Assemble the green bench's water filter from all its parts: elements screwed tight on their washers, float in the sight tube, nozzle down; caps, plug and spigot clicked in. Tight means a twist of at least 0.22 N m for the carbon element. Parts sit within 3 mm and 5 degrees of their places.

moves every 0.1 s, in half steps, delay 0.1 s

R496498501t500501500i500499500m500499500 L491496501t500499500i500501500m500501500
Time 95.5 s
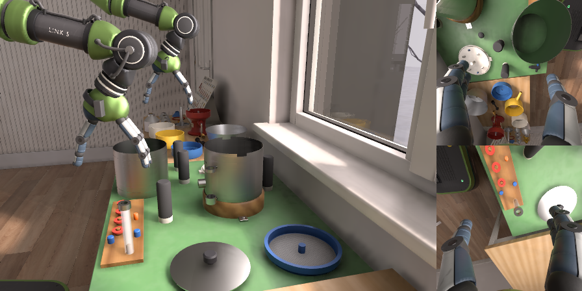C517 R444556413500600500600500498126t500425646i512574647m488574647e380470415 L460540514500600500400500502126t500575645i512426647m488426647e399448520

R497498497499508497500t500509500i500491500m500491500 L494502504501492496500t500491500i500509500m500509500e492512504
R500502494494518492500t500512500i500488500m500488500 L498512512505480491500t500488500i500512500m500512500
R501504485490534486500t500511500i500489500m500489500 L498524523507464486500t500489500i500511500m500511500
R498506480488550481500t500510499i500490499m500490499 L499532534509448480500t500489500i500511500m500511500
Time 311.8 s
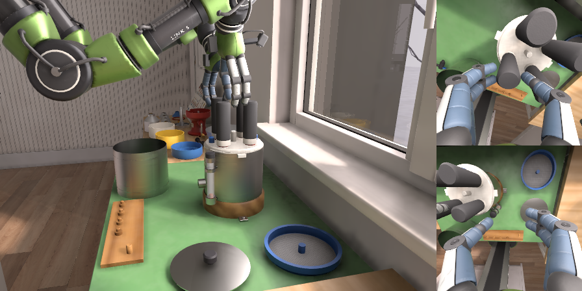C517 R510526433510599507528504404055t500463646i512535646m488535646e432508398 L501537477500600500554500416049t500534645i512467646m488468646e409510495

Lt500503501
Lm500498501
hold
L497496501
L497476501
L497454503
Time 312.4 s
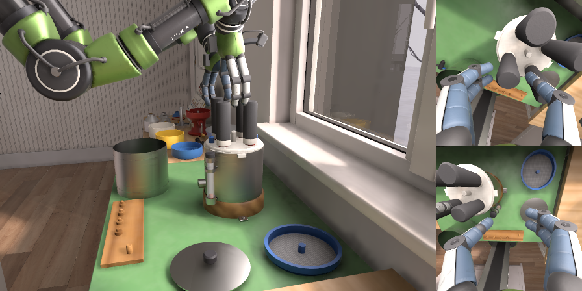C517 R510526433510599507528504404055t500463646i512535646m488535646e432508398 L501537477500600500554500416055t500537645i512465646m488464647e409510495

L492430512
R497498503 L484422528500498500500
R494496523497498501500 L468440561
R488494551496494505500 L456464590499496502500
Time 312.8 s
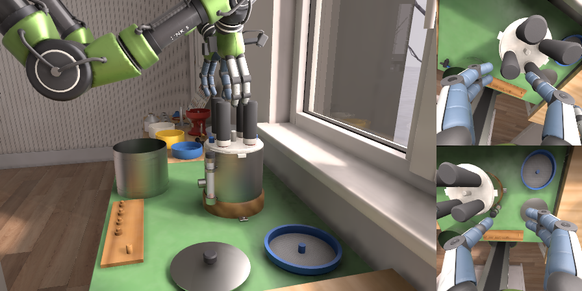C517 R510526433510599507528504404055t500463646i512535646m488535646e432508398 L500529478501600500554500416055t500537645i512465646m488464647e411509496

R480490586493492508500 L444488612499496502500
R476488612492490510500 L439496621499494502500
R474488624492488510500 L438500622500494500500
R473494620492488510500 L439500621502494501500
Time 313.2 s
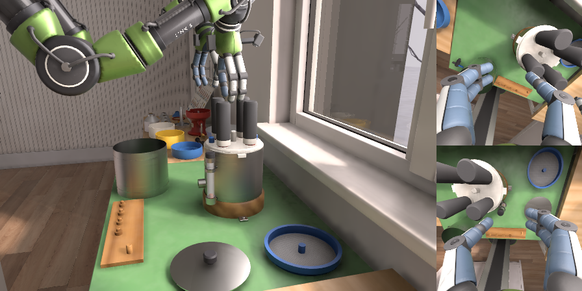C517 R507525443506600504531502405055t500463646i512535646m488535646e434506404 L493524494500600500556500417055t500537645i512465646m488464647e407511502

R480510586493490508500 L443504614502494501500
R487526550 L449510599
R493528519 L464520568
L479530537502498501500
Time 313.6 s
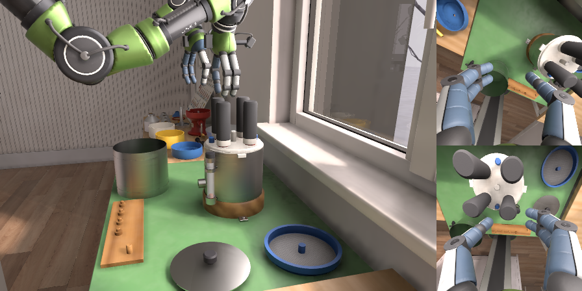C517 R504527460500600500537500407055t500463646i512535646m488535646e435503412 L483525514500600500559500419055t500537645i512465646m488464647e400515509

L491526514
L497516503
L498506499
hold
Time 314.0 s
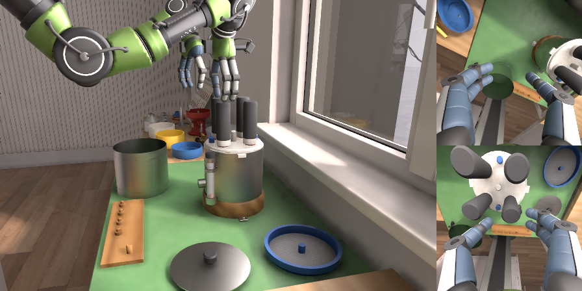C517 R504529460500600500537500407055t500463646i512535646m488535646e435503412 L481529518500600501560500420055t500537645i512465646m488464647e398515509

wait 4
R497498497 L497498497
hold
hold
R499498497 L499500497
hold
